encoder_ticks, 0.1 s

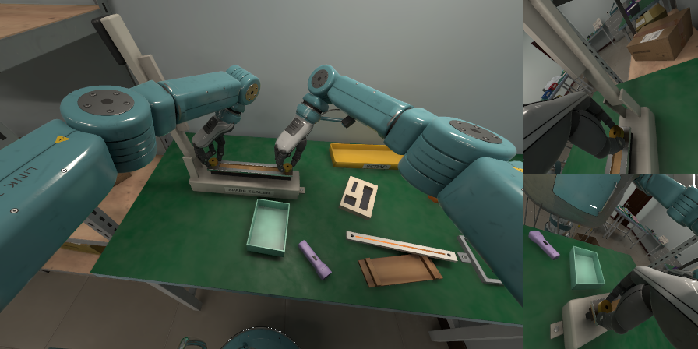R joints 90 7 -81 40 115 -91 -94, 549 -49 109, 0 0 -100, -60 80 -1, 12, tips 16 28 124, 15 65 125, 7 45 63. L joints 98 1 -105 38 91 -116 163, 560 166 110, 0 0 -100, 61 -80 0, 11, tips 17 -28 124, 15 -65 126, 7 -45 63. Torso joints 280. Base. Camera 157 4 512, 66 3 -75, 5 -100 0
3071,2127,1128,2504,3356,1010,976,12,16,28,124,15,65,125,7,45,63,3160,2056,855,2485,3082,730,3897,11,17,-28,124,15,-65,126,7,-45,63,280,0,0,2048

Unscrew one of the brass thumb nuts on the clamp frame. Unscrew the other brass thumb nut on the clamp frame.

3062,2183,1134,2604,3351,1076,1086,13,17,28,124,16,66,125,7,45,63,3187,2080,812,2571,3095,763,3862,13,17,-28,124,15,-65,125,7,-45,63,279,0,0,2048
